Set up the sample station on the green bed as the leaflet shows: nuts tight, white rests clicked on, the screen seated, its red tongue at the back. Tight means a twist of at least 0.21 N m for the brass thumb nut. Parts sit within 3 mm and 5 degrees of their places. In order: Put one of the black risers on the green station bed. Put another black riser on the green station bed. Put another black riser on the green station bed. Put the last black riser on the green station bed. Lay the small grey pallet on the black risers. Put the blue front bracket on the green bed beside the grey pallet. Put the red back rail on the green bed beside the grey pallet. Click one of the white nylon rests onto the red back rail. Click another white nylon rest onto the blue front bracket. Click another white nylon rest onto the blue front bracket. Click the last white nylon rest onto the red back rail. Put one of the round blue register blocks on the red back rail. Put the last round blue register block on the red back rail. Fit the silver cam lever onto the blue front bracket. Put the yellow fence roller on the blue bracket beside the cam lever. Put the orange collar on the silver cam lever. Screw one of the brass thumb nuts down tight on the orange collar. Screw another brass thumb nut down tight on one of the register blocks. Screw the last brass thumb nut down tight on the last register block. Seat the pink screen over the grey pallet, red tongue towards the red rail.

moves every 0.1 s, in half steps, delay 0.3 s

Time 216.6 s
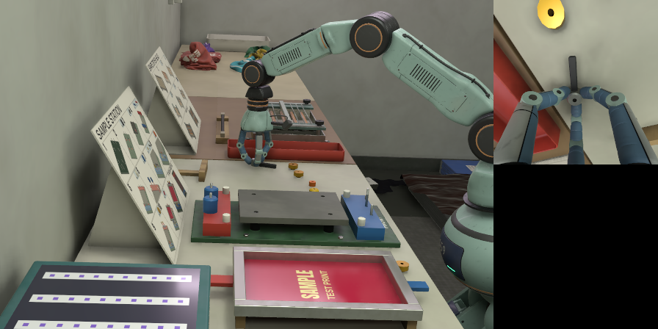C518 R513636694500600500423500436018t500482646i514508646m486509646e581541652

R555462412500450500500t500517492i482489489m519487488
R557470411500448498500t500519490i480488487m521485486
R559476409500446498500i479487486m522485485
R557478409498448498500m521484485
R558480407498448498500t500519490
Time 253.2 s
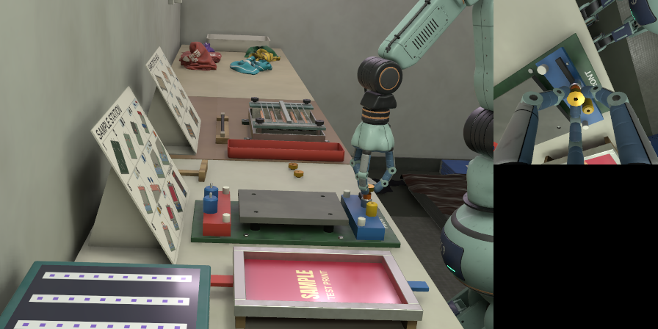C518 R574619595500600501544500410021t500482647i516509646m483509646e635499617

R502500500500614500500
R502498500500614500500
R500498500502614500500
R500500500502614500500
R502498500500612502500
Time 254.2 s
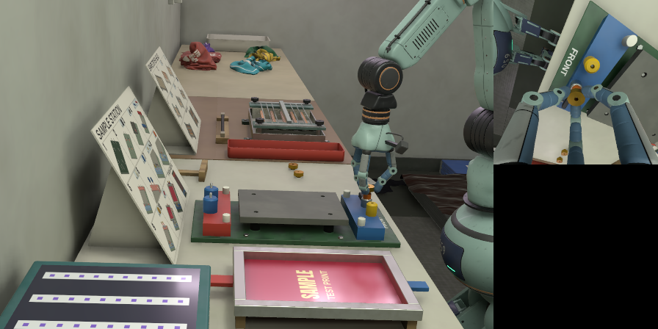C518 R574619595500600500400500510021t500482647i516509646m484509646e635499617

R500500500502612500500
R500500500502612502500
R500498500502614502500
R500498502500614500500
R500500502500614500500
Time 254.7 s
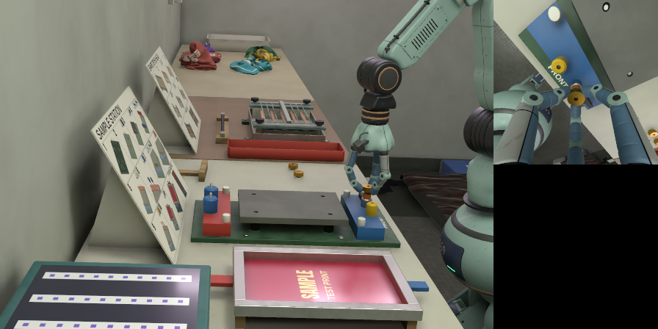C518 R574619594501600500460500591021t500482647i516509646m484509646e635499617

R500500502502614500500t500510495i487492493m511492494
R500500502502614500500t500504498i496497498m504497498
R500500500502606500500t500499500i501501500m499501500
R500500500502568500500t500498500i503502500m498502500
Rt500496500i504503500m496502500
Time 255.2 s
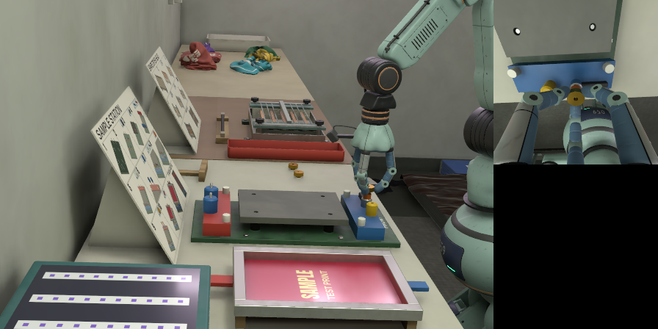C518 R574619595501600500560500580021t500481647i516509646m483509646e635499617

hold
Rm498501500
R500500500500492502500
R500498500498452500500
R500498500498410500500
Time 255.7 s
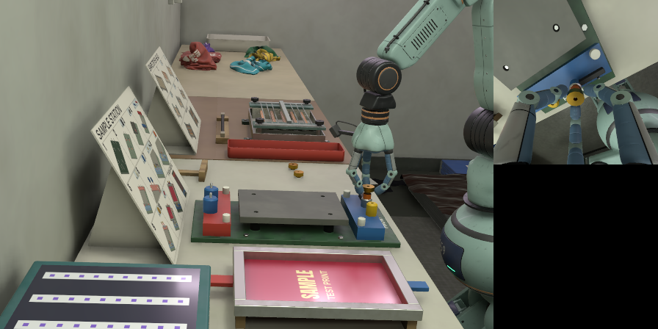C518 R574619595501600501587499549031t500477647i521511647m479511647e634499616

R500500500498390500500
R502500500500388500500
R500500500500388500500
R500500500498386500500
R500500500498386498500
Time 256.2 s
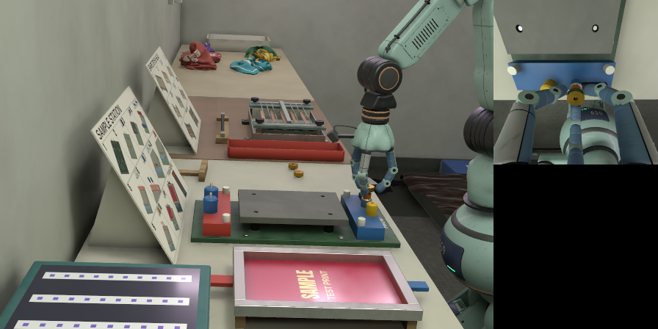C518 R574619595500600500538500593032t500476647i521512647m479512647e635499617

R500500500500388500500
R500500500500388500500
R500500500498388500500
R500500500498388498500
R500500500500386500500
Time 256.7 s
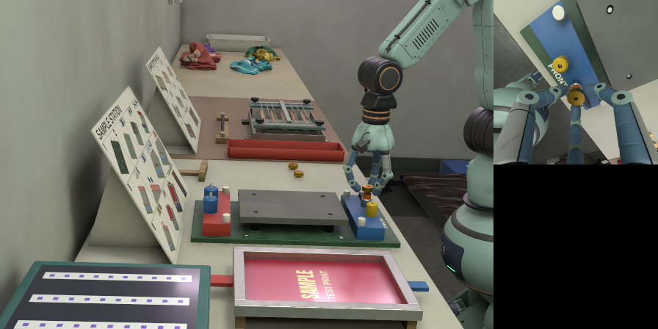C518 R574619595500600500437499578032t500476647i521512647m479512647e635499617

R500500500500386500500
R500500500500386500500
R498500500500388500500
R500500500500388500500
R500500500500386498500
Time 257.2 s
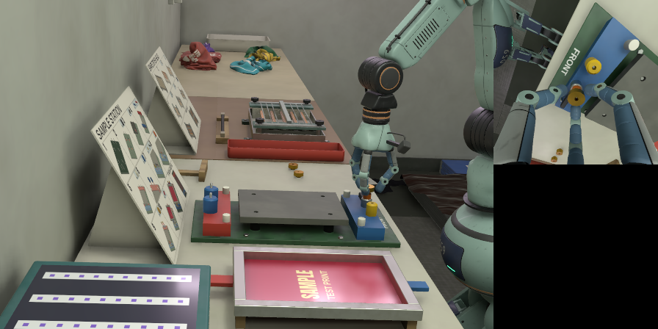C518 R574619595500600500402500483032t500476647i521512647m479512647e635499617

R500498500500386498500
R500498500498386500500
R500500500498386500500
R500500500500388500500
R500500500500386500500
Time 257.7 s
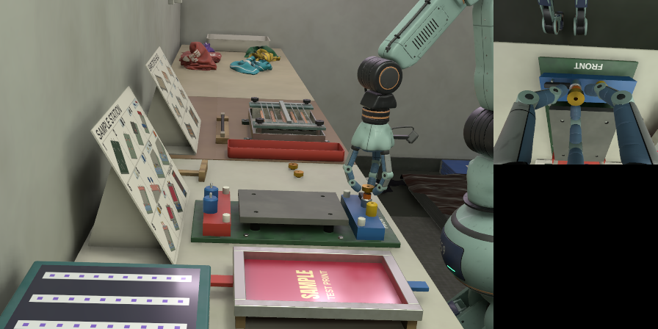C518 R574618595500600500468500405032t500476647i521512647m479512647e635499617

R500500500500388500500
R500500500500386500500
R500500500500386500500
R500500500498388500500t500506500i495498500m504498500
R500500500498388500500
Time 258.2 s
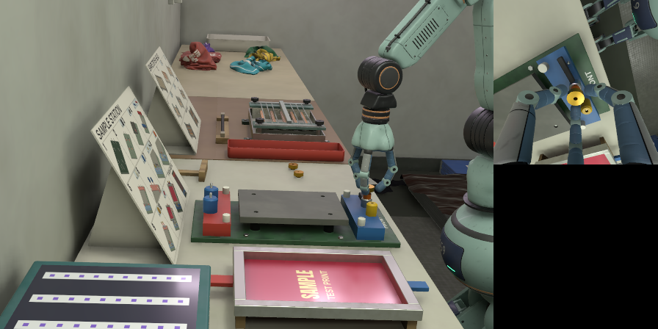C518 R574618595500600500567500426032t500476647i521512647m479512647e635499617

R500500500500394500500t500506500m504498500
R500500500500434500500t500501499i495497500m505498500
R502500500500476500500t500505498i496496498m504498498
Rt500510496i490493495m510495495
R500500500t500515493i485490490m515492491
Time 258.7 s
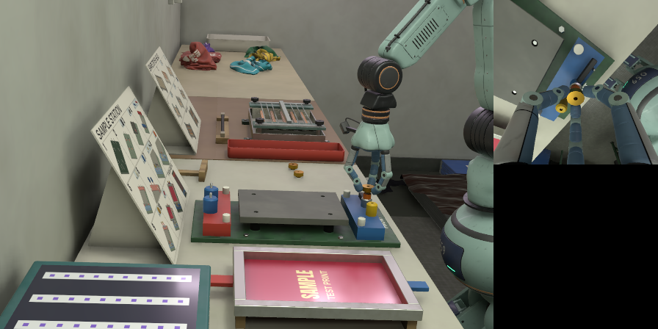C518 R574618595500600500599500510025t500480648i517511647m482510647e635499617

R500500500500508500500t500516493i484490491m515491492
R500500500500548500500t500515493i485490491m515491492
R500498500500590500500t500512494i488491493m512492493
R500498500500608500500t500511495i490492494m510492494
R500500500500612500500t500512495i488491493m511491494
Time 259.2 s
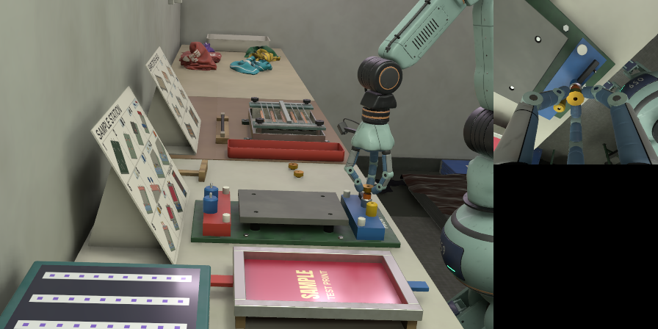C518 R574619595500600500598500519021t500481647i516510646m484510646e635499617

R500498500500616500500t500514494i486490492m513490493
R500498500500614500500t500514493i485490491m513489492
R500500500502614500500
R500500500502612500500
R500498500500614500500
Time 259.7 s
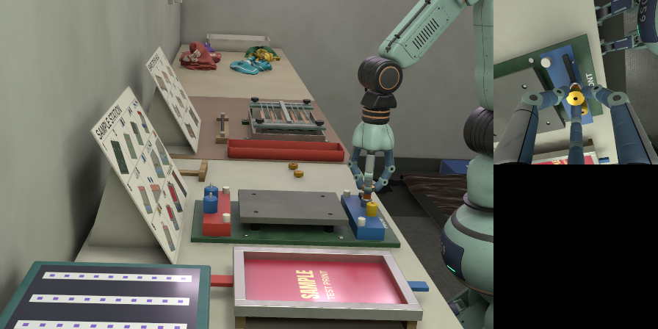C518 R574619595500600500571500430021t500482647i516510646m484510646e635499617

R500498502500614500500
R500500502500612500500
R500498500500614500500
R502498502500614500500
R502500502500614500500
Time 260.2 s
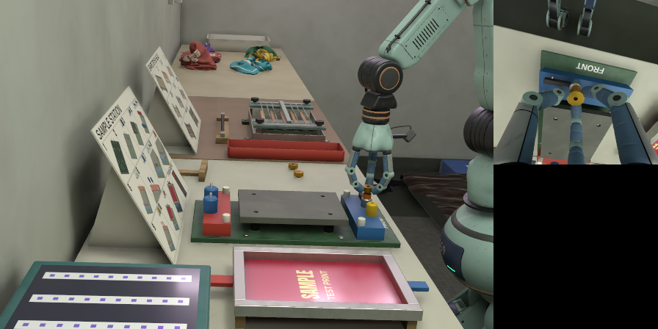C518 R574619595499600500463500407021t500482646i516510646m485510646e635499617

R500498500500612500500
R500498500500612500500i485489491m512488492
R502500500500614500500
R502500500500616500500
R502498500500614500500
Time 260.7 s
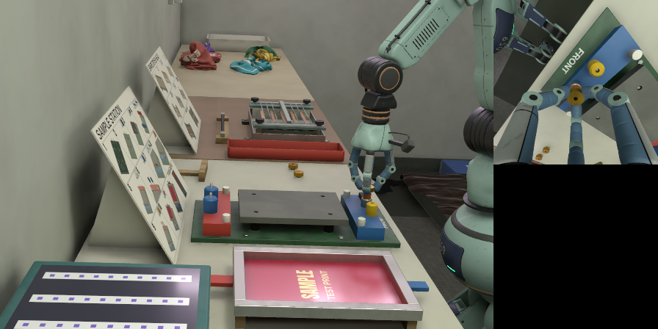C518 R574619595499600500403499477021t500482646i516510646m485510646e635499617

R502498500500614500500
R502500500500614500500
R500500500500612500500
R500498500500614500500
R502498500500614500500t500514494m511487492
